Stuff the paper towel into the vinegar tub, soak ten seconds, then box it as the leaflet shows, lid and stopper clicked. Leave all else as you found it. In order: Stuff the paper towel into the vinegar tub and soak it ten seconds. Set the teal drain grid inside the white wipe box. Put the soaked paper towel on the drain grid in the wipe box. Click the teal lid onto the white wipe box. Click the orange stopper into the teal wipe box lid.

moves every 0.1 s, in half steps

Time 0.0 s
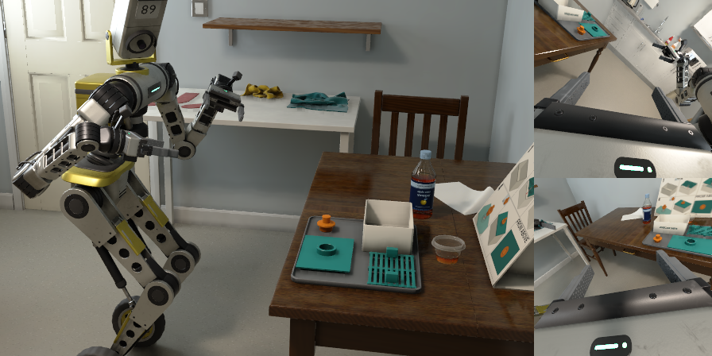C519 R436626684587526542544495410110e339652695 L466627795509524403409462482110e425674861

hold
R500494500 L500494500
R500480500e500482498 L500480500e502482500
R500464500e500464500 L500464500e500464500
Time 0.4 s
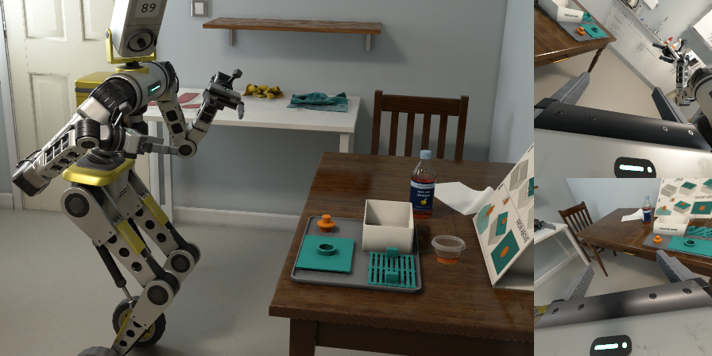C519 R437623684587526542544495410110e339651694 L466624795509524403409462482110e426673861

R500454500e500454500 L500454500e502454500
R500454500e500456498 L500454500e504456501
R500460500e500460502 L500460500e498460500
R500476500e499470506 L500476500e488470498
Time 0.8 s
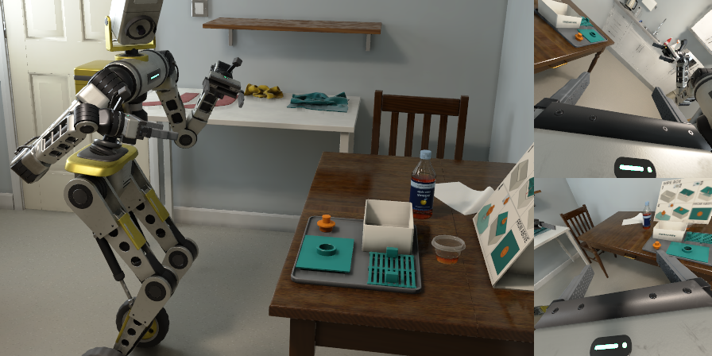C519 R436613684587526542544495411110e339641694 L466614795509524403409462482110e426663861

hold
hold
hold
hold
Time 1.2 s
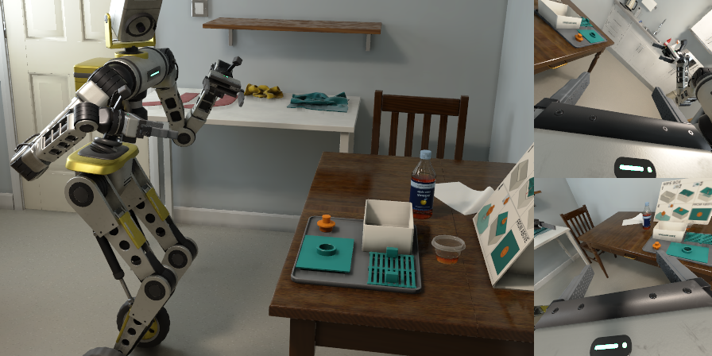C519 R436613684587526542544495410110e339639695 L466614795509524403409462482110e425662861

hold
B500500498
B500500490
B499500478
R498500500 B499500465
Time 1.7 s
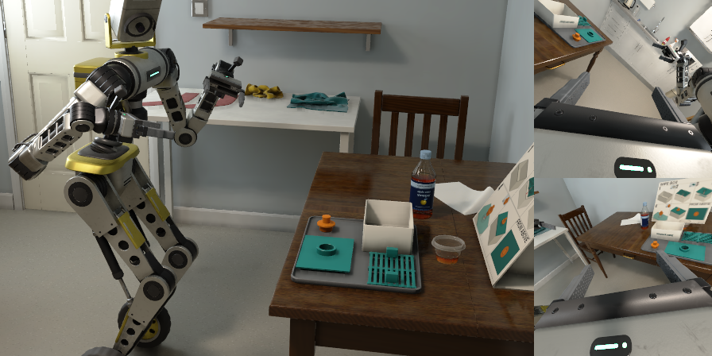C519 R433613682588526539542495409110e336639696 L467614792506524403409462485110e427662860

B499500454
L500500498 B499500445
B498500436
R498500500 B498500430
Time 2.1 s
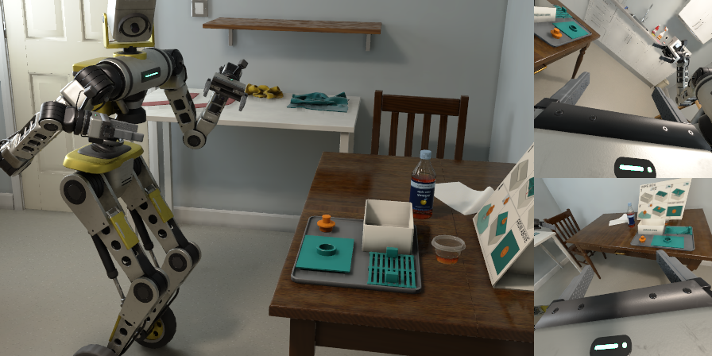C519 R415613676594526524526495404110e322639706 L466614779490524404407462500110e438662852

B498500425
B498500423
B498500422
B498500424
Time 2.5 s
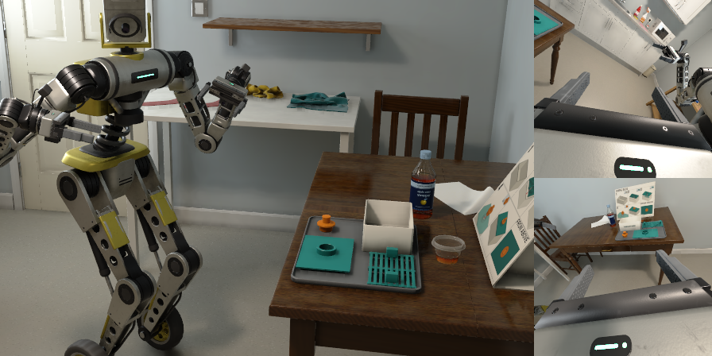C519 R388613672597526502504495400110e305639722 L461614761468524408410462521110e451662838

B498501428
B499501434
B499500441
B499500450
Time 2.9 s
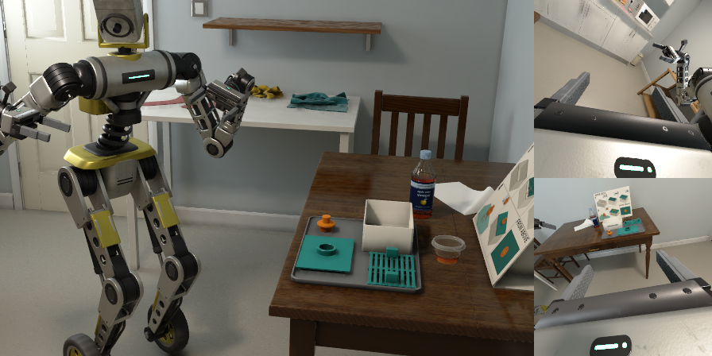C519 R365613674595526483483495402110e293639740 L454614746450524417416462539110e460662824

B499500461
R502498500 B499500473
B500500485
R502500498 L500500502 B502500492
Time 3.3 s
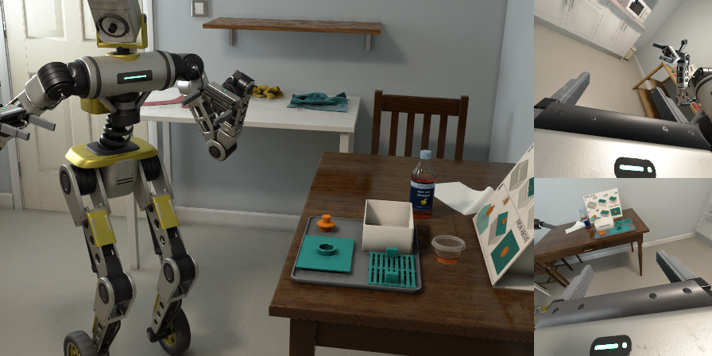C519 R355613676593526474475495403110e289639749 L450614740443524421420462546110e463662818

L502500502 B511500488
B524499475
R500502498 B538498459
L501500494 B548498447
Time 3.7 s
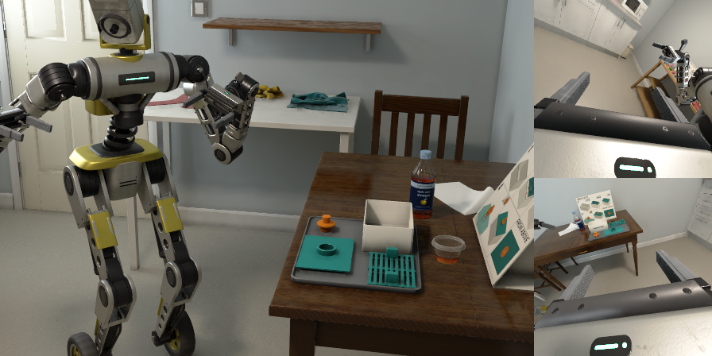C519 R352613671591526468468495405110e292639748 L452614728438524426423462552110e470662805

L499500496 B556497438
B561496433
R498500498 B563496431
B561496433
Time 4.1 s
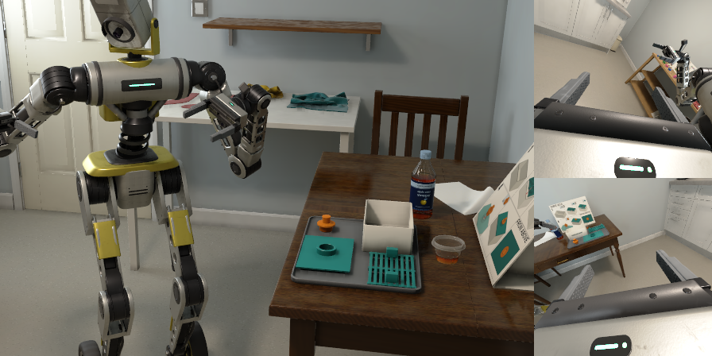C519 R344613657583526450450495414110e300639745 L453614694424524439435462566110e486662765

B556497438
B548498446
B537498457
B525499471
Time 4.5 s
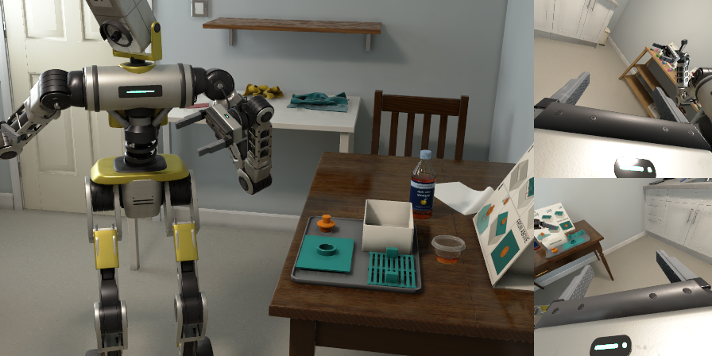C519 R335613648574526438436495423110e306639741 L449614665415524453447462576110e492662731

R500500502 B512499486
R502500500 L503500505 B505500500
B506500512
B513501523
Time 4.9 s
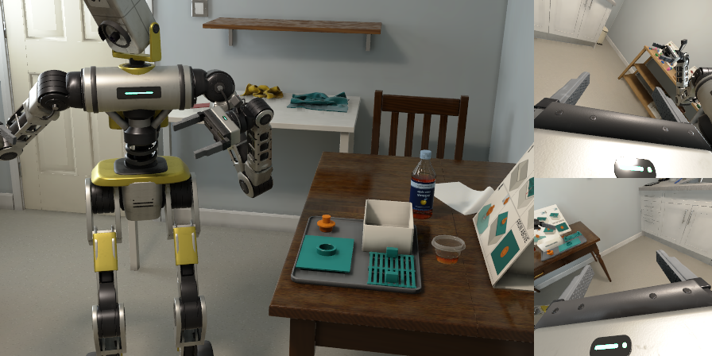C519 R335613645573526437436495424110e307639738 L449614662415524454448462576110e493662726

R503500496 B521501533
B528501542
B533501550
B538502558
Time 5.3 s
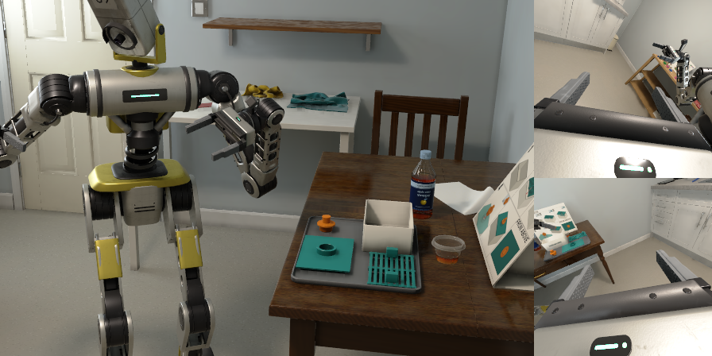C519 R349613626580526446445495416110e309639715 L460614656421524443439462569110e496662726

L502500500 B542503565
R502500498 B546503571
B548503575
B550503578
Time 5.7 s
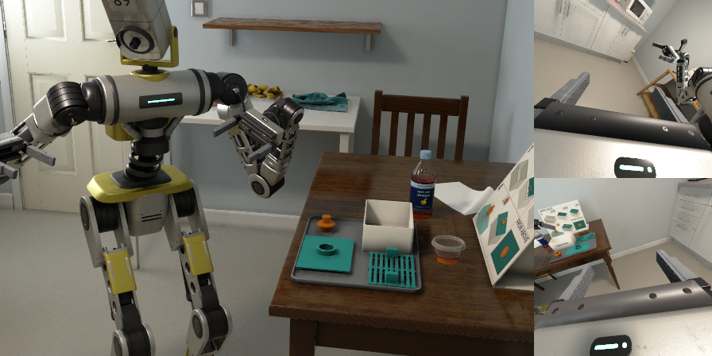C519 R379613597590526464464495407110e321639676 L481614650435524428425462555110e502662726

B551504580
B551504580
B550504579
B548503576
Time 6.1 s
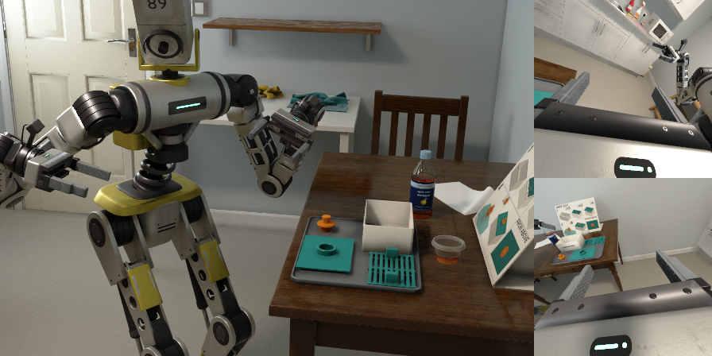C519 R420613573596526487487495401110e345639636 L506614649454524415414462536110e508662728

B545503572
B542503566
B538503560
B533502552
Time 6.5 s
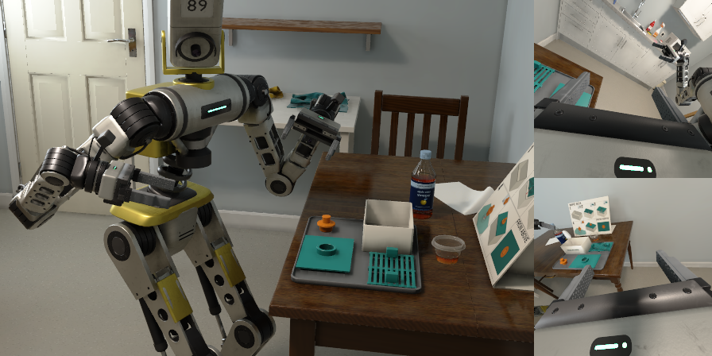C519 R458613561596526506508495400110e371639608 L527614653472524407409462518110e513662731

B528501544
B522500534
R498500500 B515500524
L498498500 B509500514
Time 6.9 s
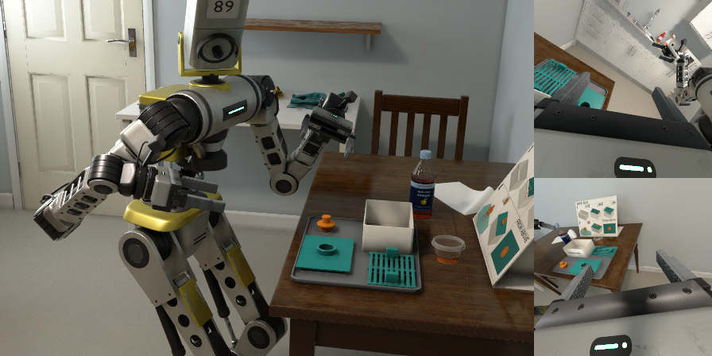C519 R479613558595526517518495402110e387639595 L537614657482524405408462508110e515662732

R496500501 L498498498
hold
hold
hold
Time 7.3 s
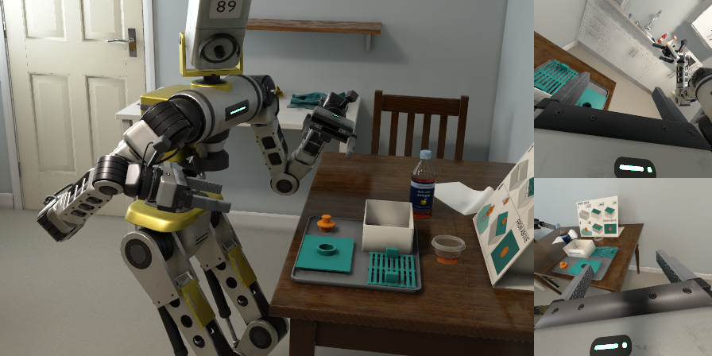C519 R480613558595526517519495402110e389639594 L538614657483524405408462507110e515661732

hold
R512512500 L517504508500496498500
R526526503500498500500 L536510516502492498500
R546544505500496502500 L561520529505486497500
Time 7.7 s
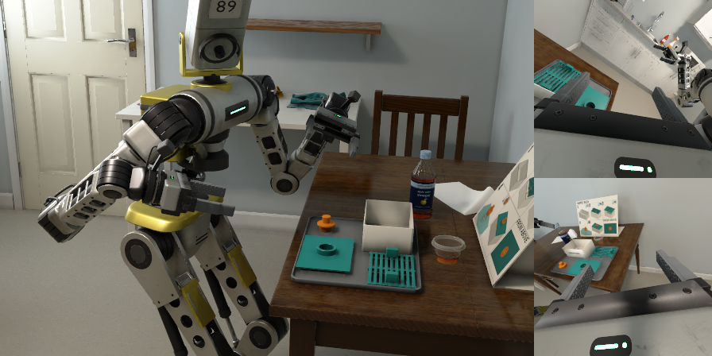C519 R482616558595526518520495402110e390640594 L541615659486525404407463504110e515661733

R562560507499496504500 L579524541507480495500
R573568511497494504500 L589526555507476495500
R578568516497492505500 L587528565509474496500e493494523
R583566521496488507500 L573526579511468494500e482496527
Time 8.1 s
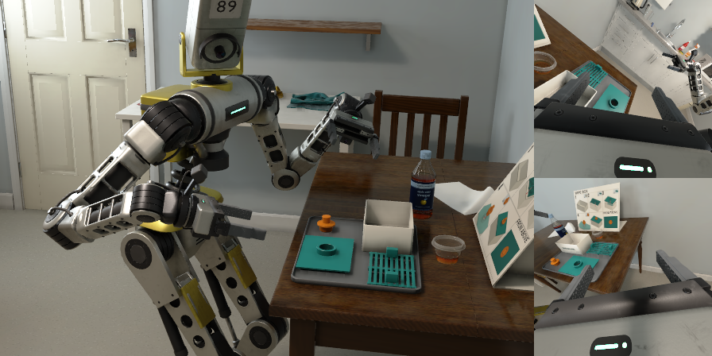C519 R498630561593528522525495403110e394642589 L559621670503530405407466487110e515659739

R586562528494486509500 L557522590513466495500e471496533
R589554535492482511500 L545518595513464495500e466496534
R589546541492478511500 L542518594513464497500e468496528
R590536547489474512500 L540518592513464497500
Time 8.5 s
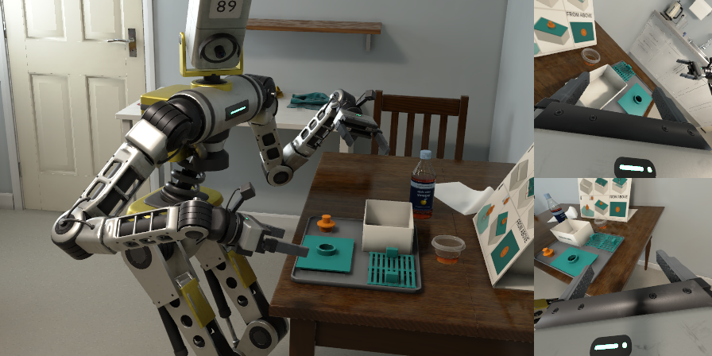C519 R517642568587536533538492408110e403641574 L570625690528539412413472460110e508659745

R587528553488472516500 L542516591513464499500
R580518556486470518500 L551518590514466501500
R574508556487470516500e611496448 L558520592514466501500
R570502556487470516500e621508468 L563522589514464501500
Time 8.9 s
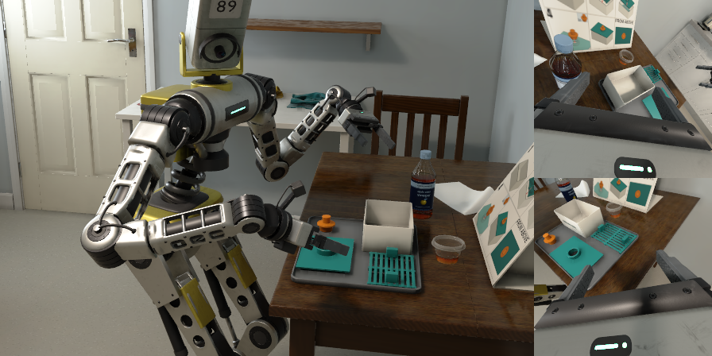C519 R534646580573549547558490419110e424638558 L581629710549547427426478436110e505657750

R568498557487470516500e626508481 L562522584514464501500
R566496555487470516500e628502494 L563524579514464503500
R566496557487470516500e628496504 L566526577512464502500
R564498556487468516500e628490512 L570530576512464502500
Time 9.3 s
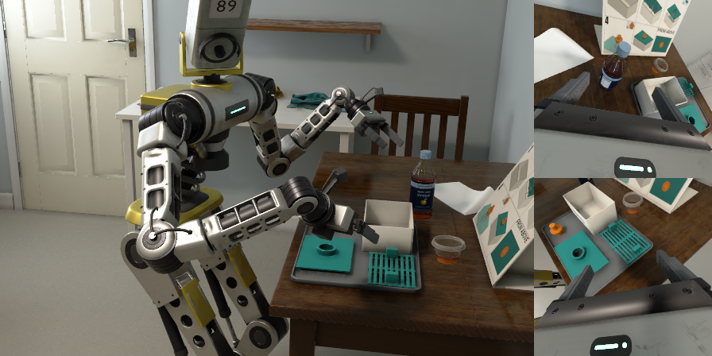C519 R549646592555562557576491436110e452639556 L595634727566554447447484417110e507654753

R564498554487468516500 L576534575513464505500
R564496554487470514500 L584538569513466507500
R565496552487470514500 L587542563511466506500e543486501
R561498550487472514500 L589548553511464508500e549488492
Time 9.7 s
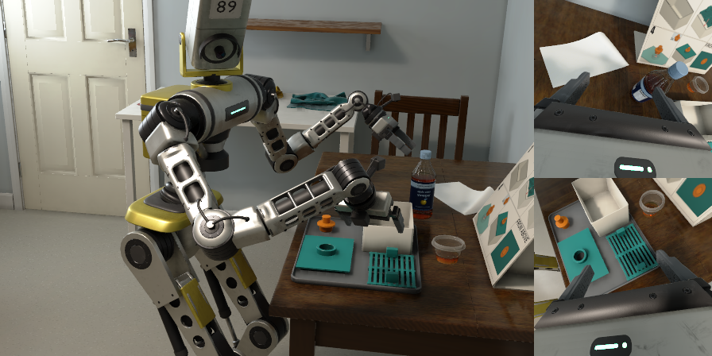C519 R563645604533572561590495457110e479633562 L613642743574561470470490405110e514651755

R556496546487474512500 L593550544511464508500e554484487
R542498535492480511500 L593552534511464508500e561482480
R528498522494488507500 L593554525509466508500
R514500509 L591554513509468508500e568474477
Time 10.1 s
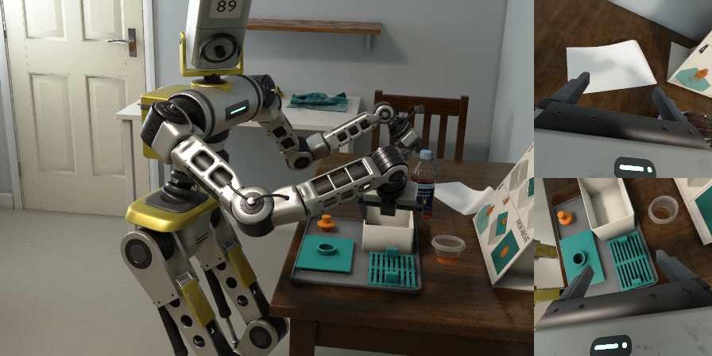C519 R572645612518579559596500471110e495624570 L633654751574567494496496400110e527648751

R505498503498498500500 L584548507507472508500e566460489
R500500500500500500500 L564536505505478505500e551460498
L542526503503486505500e535470499
L520514500e519484498
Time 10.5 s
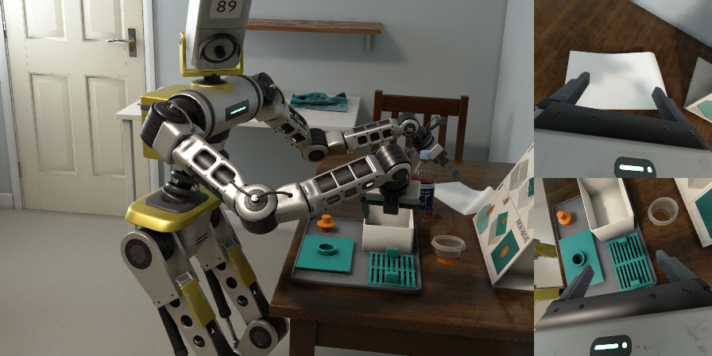C519 R573645612517579559596500472110e496624571 L647662753570571509513500401110e538640750

L507504497500498500500e504494499
L500498498
hold
L502502498
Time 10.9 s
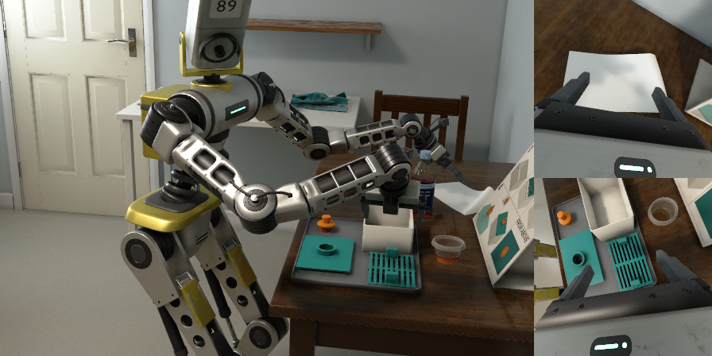C519 R573645612517579559596500472110e496624571 L648663752570571510514500401110e539639750

L508514500500498500500e504496501
L516528499500496500500e509488504
L526546501500494500500e519484498
R500500500 L533558501498492500500e525482487
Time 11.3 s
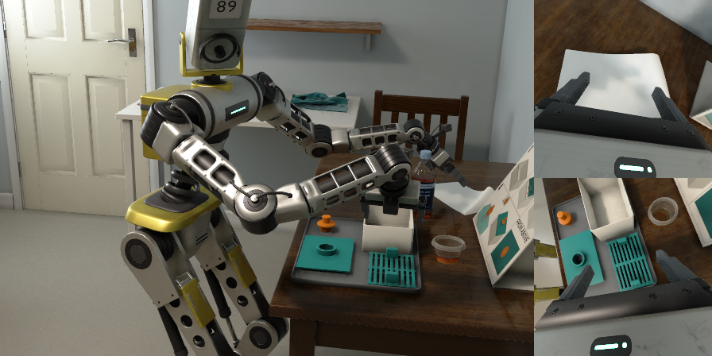C519 R573645612517579559596500472110e496624571 L651668753570571512516500401110e541637750

L526560501e524486485
L516552501500496500500e517490485
L506540499e510494490
L502528498e505498495
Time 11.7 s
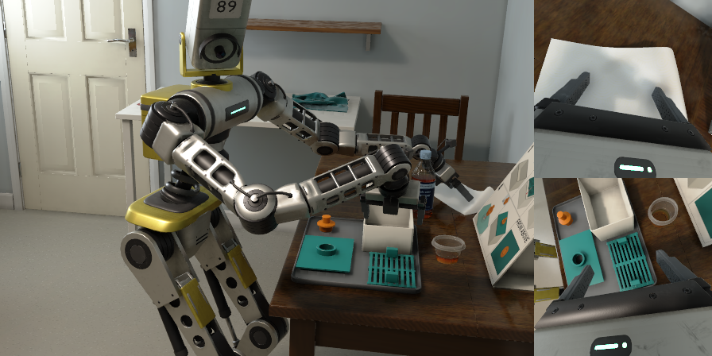C519 R573645612517579559596500472110e496624571 L655680753569571514520500402110e545635746

L500516500e502500498
hold
hold
hold
L498506500500500502490
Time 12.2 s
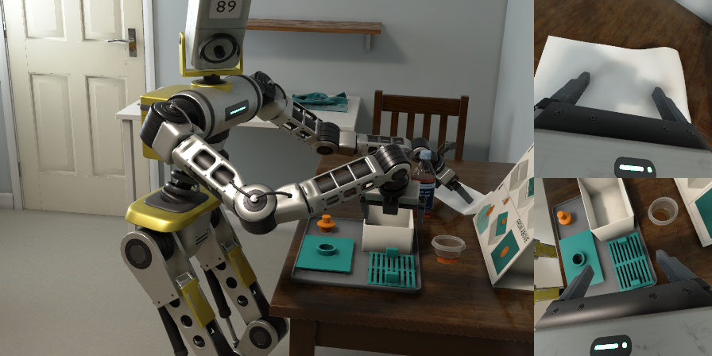C519 R573645612517579559596500472110e496624571 L655681753570570514520500402110e545634746

L498506500500500502490
L498506500500500502490
L498506500500500500490
L500506500500500500490
